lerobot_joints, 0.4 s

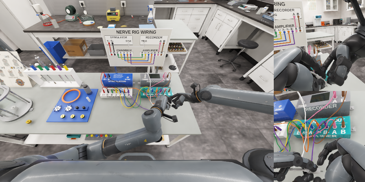R joints 52 98 -81 129 107 -28 53, 423 -214 137, -36 72 -60, 84 -3 -54, 14, tips 18 23 108, 26 64 109, 6 44 75, -13 40 66. L joints 13 11 -69 109 -30 -56 91, 415 -195 154, 20 -61 -77, -96 3 -28, 0, tips 16 -43 122, 25 -61 125, 6 -48 121, -14 -43 57. Torso joints 713. Base. Head 0 52. Camera 125 0 661, 62 0 -79, 0 -100 0
{"right_j1.pos": 51.8, "right_j2.pos": 98.1, "right_j3.pos": -80.8, "right_j4.pos": 129.3, "right_j5.pos": 107.5, "right_j6.pos": -27.7, "right_j7.pos": 53.4, "right_grip.pos": 15, "right_thumb_x.pos": 17.8, "right_thumb_y.pos": 23.5, "right_thumb_z.pos": 108.3, "right_index_x.pos": 25.5, "right_index_y.pos": 64.1, "right_index_z.pos": 109.1, "right_middle_x.pos": 5.6, "right_middle_y.pos": 44.1, "right_middle_z.pos": 74.5, "right_ring_x.pos": -13.1, "right_ring_y.pos": 40.4, "right_ring_z.pos": 66.4, "left_j1.pos": 13.1, "left_j2.pos": 10.6, "left_j3.pos": -68.9, "left_j4.pos": 108.7, "left_j5.pos": -29.7, "left_j6.pos": -56.3, "left_j7.pos": 91.5, "left_grip.pos": 0, "left_thumb_x.pos": 16.4, "left_thumb_y.pos": -43.0, "left_thumb_z.pos": 122.3, "left_index_x.pos": 24.8, "left_index_y.pos": -61.4, "left_index_z.pos": 124.9, "left_middle_x.pos": 5.6, "left_middle_y.pos": -48.4, "left_middle_z.pos": 120.7, "left_ring_x.pos": -13.5, "left_ring_y.pos": -42.6, "left_ring_z.pos": 56.7, "t1.pos": 713.0, "forward.pos": 0.0, "left.pos": 0.0, "turn_left.pos": 0.0, "pan.pos": 0.0, "tilt.pos": 51.9}

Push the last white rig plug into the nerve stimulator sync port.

{"right_j1.pos": 52.7, "right_j2.pos": 100.3, "right_j3.pos": -77.7, "right_j4.pos": 126.1, "right_j5.pos": 116.8, "right_j6.pos": -32.2, "right_j7.pos": 45.8, "right_grip.pos": 9, "right_thumb_x.pos": 17.3, "right_thumb_y.pos": 28.3, "right_thumb_z.pos": 107.5, "right_index_x.pos": 25.6, "right_index_y.pos": 64.2, "right_index_z.pos": 109.1, "right_middle_x.pos": 5.6, "right_middle_y.pos": 43.9, "right_middle_z.pos": 74.2, "right_ring_x.pos": -13.3, "right_ring_y.pos": 40.6, "right_ring_z.pos": 65.9, "left_j1.pos": 13.1, "left_j2.pos": 10.6, "left_j3.pos": -68.9, "left_j4.pos": 108.7, "left_j5.pos": -29.7, "left_j6.pos": -56.3, "left_j7.pos": 91.5, "left_grip.pos": 0, "left_thumb_x.pos": 19.4, "left_thumb_y.pos": -60.0, "left_thumb_z.pos": 115.2, "left_index_x.pos": 23.8, "left_index_y.pos": -48.8, "left_index_z.pos": 120.8, "left_middle_x.pos": 5.6, "left_middle_y.pos": -46.4, "left_middle_z.pos": 119.7, "left_ring_x.pos": -13.3, "left_ring_y.pos": -41.8, "left_ring_z.pos": 57.1, "t1.pos": 713.0, "forward.pos": 0.0, "left.pos": 0.0, "turn_left.pos": 0.0, "pan.pos": 0.0, "tilt.pos": 51.9}
